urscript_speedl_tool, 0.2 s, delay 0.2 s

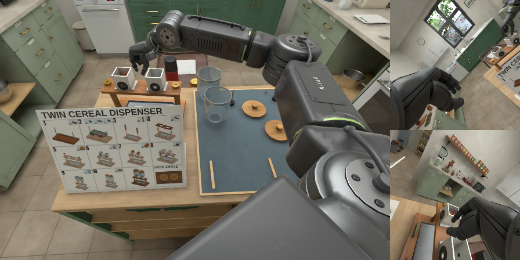R -185 350 526, -23 97 5, -85 -23 48, 5, tips 12 26 105, 13 52 105, 6 37 63, -8 34 55, -18 33 51. L -556 179 184, -10 93 36, 1 36 -93, 16, tips 13 -25 105, 20 -53 105, 5 -54 106, -8 -34 55, -18 -33 50. Base. Head -33 52. Camera 634, 0 79 61, 100 0 0

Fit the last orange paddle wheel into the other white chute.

speedl(in_tool([0.000, 0.000, 0.000, 0.00, 0.00, 0.00]), a=5) # right
rq_move(238) # right
set_thumb([0.000, 0.000, 0.000]) # right
set_index([0.000, 0.000, 0.000]) # right
set_middle([0.000, 0.000, 0.000]) # right
set_ring([0.000, 0.000, 0.000]) # right
set_little([0.000, 0.000, 0.000]) # right
speedl(in_tool([0.000, 0.000, 0.000, 0.00, 0.00, 0.00]), a=5) # left
rq_move(202) # left
set_thumb([0.000, 0.000, 0.000]) # left
set_index([0.000, 0.000, 0.000]) # left
set_middle([0.000, 0.000, 0.000]) # left
set_ring([0.000, 0.000, 0.000]) # left
set_little([0.000, 0.000, 0.000]) # left
set_base([0.000, 0.000, 0.00])
set_head([0.00, 0.00])
